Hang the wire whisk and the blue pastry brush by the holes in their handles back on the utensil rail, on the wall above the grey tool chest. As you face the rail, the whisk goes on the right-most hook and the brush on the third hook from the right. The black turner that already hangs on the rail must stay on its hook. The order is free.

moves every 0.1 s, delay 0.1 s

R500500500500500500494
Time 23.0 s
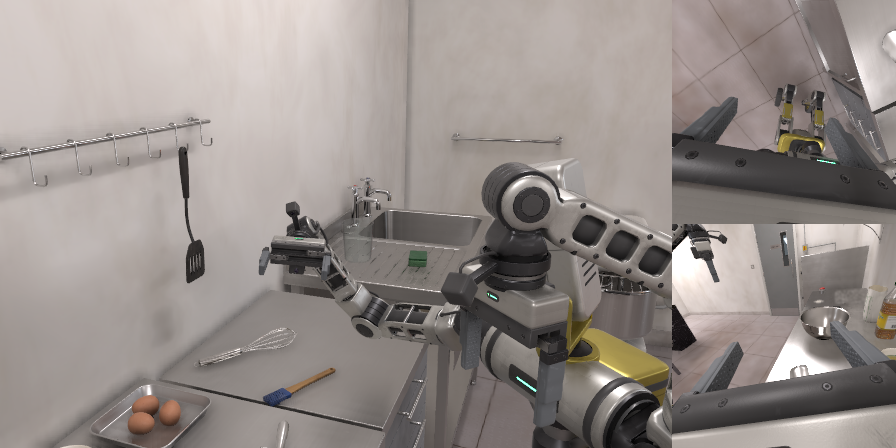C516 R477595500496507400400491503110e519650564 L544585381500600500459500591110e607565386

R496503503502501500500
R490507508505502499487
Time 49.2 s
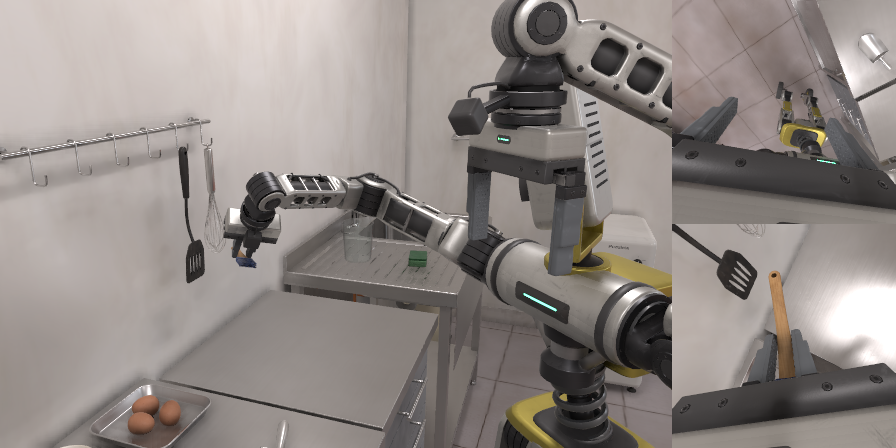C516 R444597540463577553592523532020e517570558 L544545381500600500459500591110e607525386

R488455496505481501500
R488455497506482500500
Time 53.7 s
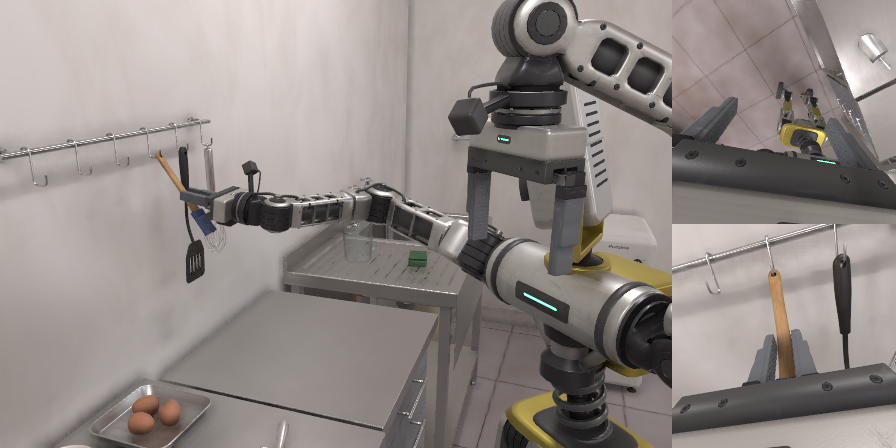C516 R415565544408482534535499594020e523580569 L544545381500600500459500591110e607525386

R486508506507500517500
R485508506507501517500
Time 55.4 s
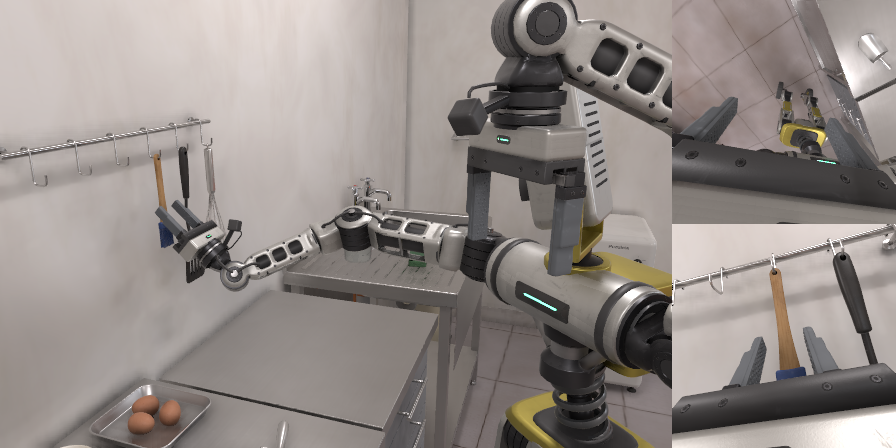C516 R405574547430433526536499593048e509589553 L544545381500600500459500591110e607525386

R541505484
R543502483
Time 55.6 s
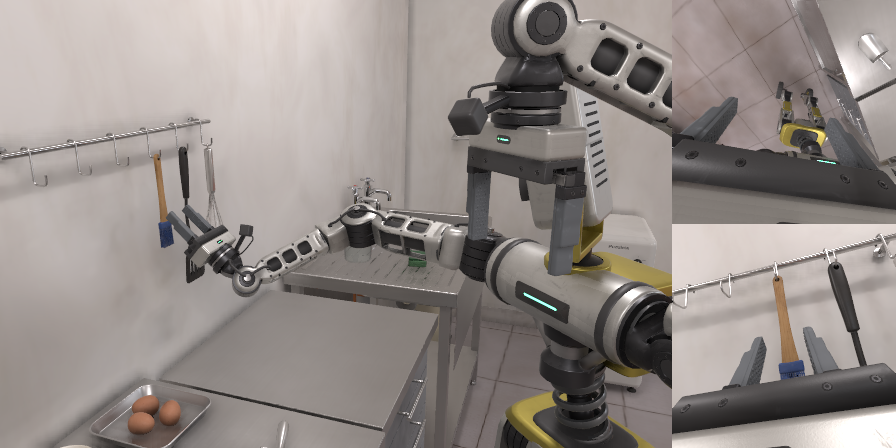C516 R412576545430433526536499593048e513589559 L544545381500600500459500591110e607525386

R542500483
R538499485500500500503
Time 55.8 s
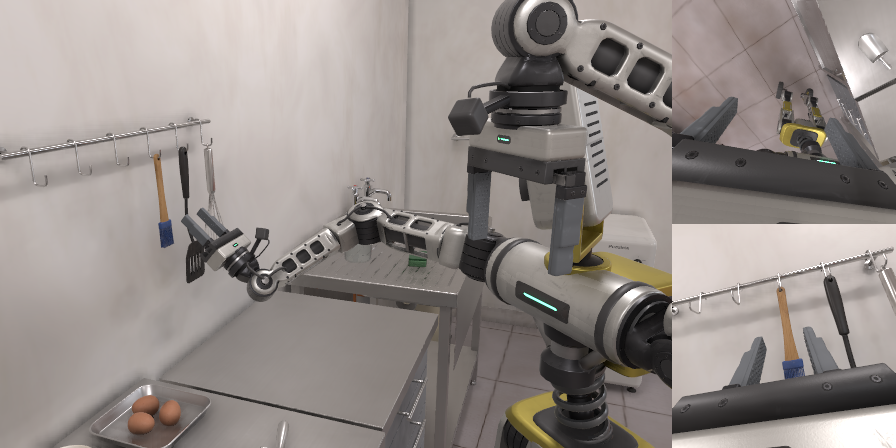C516 R421576541430433526535499593048e517589564 L544545381500600500459500591110e607525386

R529499488
R519499492
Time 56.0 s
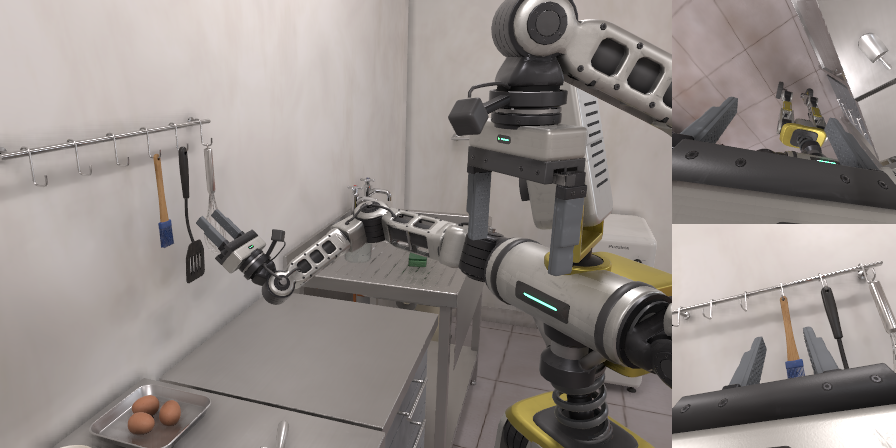C516 R430576538430434526535499593049e521589568 L544545381500600500459500591110e607525386

R510499496
hold
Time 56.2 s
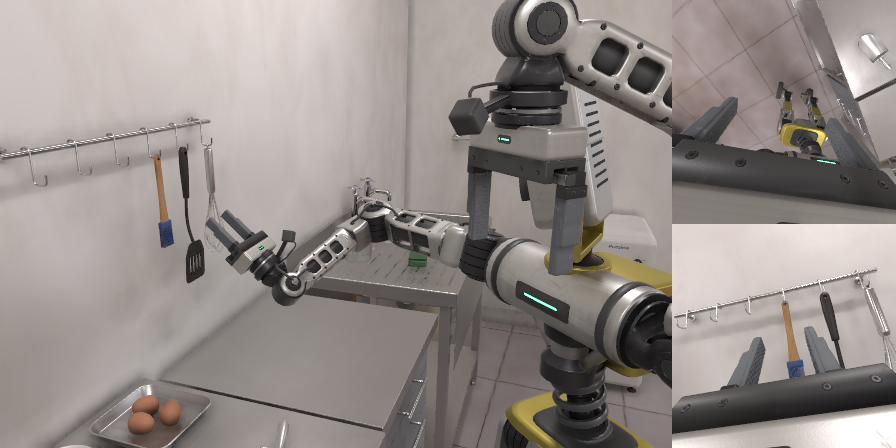C516 R434576536430434526535499593051e522590570 L544545381500600500459500591110e607525386

hold
hold
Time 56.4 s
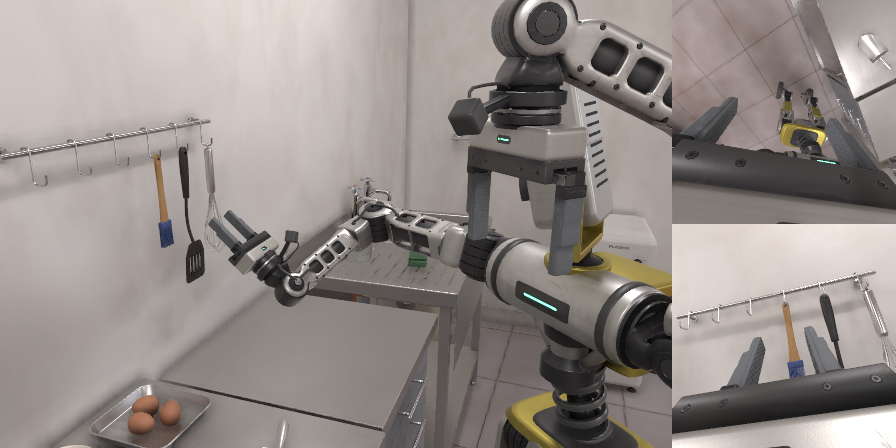C516 R435576536430434526535498593051e523590570 L544545381500600500459500591110e607525386

hold
hold
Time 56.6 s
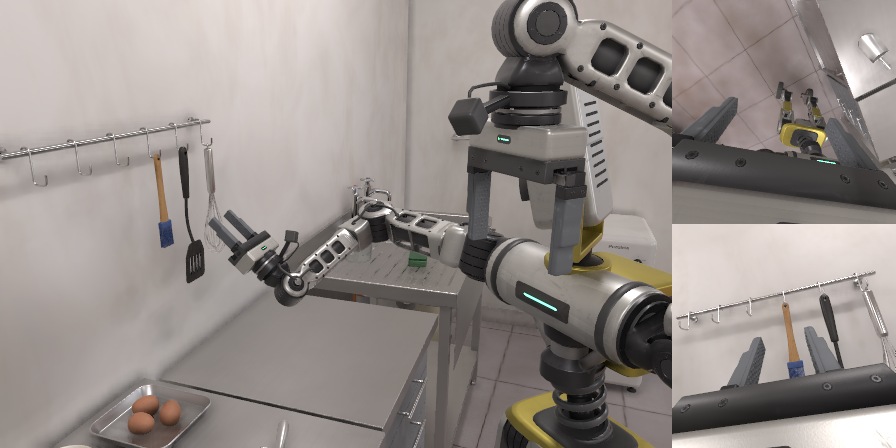C516 R435576536430433526536499593051e523590570 L544545381500600500459500591110e607525386

hold
hold
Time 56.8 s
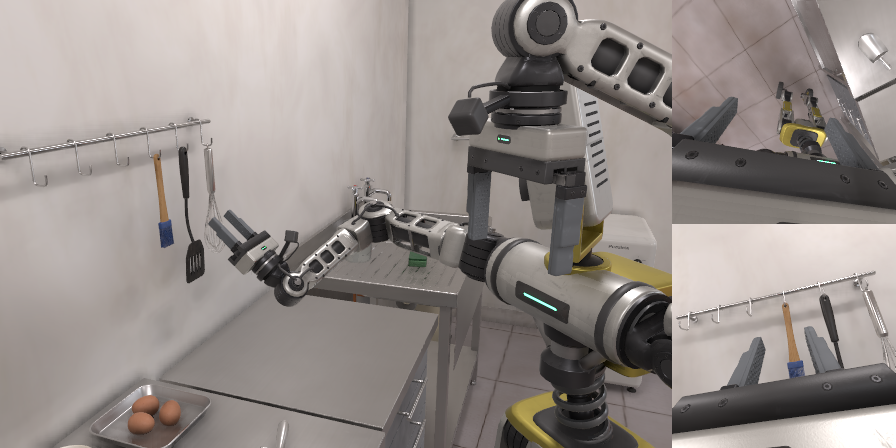C516 R435576536430433526536499593051e523590570 L544545381500600500459500591110e607525386

hold
hold
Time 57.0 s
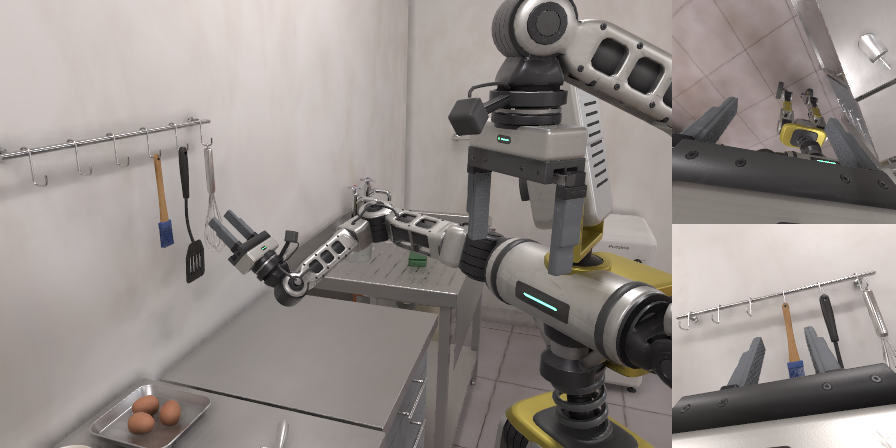C516 R435576536430433526536499593051e523590570 L544545381500600500459500591110e607525386

done
